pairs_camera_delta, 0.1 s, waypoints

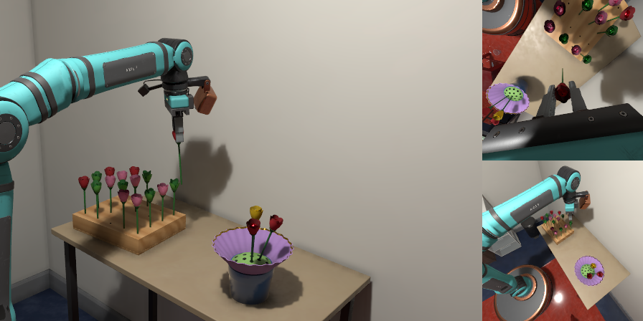R -174 -68 1419, 1 93 36, -31 -34 89, 25. Base. Camera 735, 6 -95 -32

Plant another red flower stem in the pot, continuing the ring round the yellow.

position x=+59 y=+51 z=-103 rotation rx=+0.2 ry=+0.4 rz=-1.2 grip=-2 | base forward=+0 left=-1 turn_left=+0.0
